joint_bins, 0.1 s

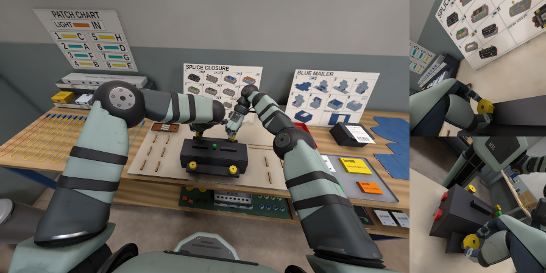R joints 98 0 32 24 -20 -104 -111, 565 -79 103, 0 0 -100, -82 58 1, 12, tips 12 24 104, 12 59 105, 5 38 53, -8 36 47. L joints 121 1 54 86 74 0 25, 565 84 103, 0 0 -100, -82 -57 0, 14, tips 12 -20 104, 13 -55 105, 5 -38 53, -9 -36 47. Torso joints 675. Base. Head 6 49. Camera 134 7 586, 65 7 -76, 10 -99 0

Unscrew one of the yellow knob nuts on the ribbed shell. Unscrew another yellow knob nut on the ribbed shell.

127 127 128 126 129 127 127 0 128 124 129 127 134 129 128 128 128 128 128 128 130 127 125 129 125 126 129 0 127 134 130 127 123 130 128 128 128 128 128 128 127 128 128 128 128 128
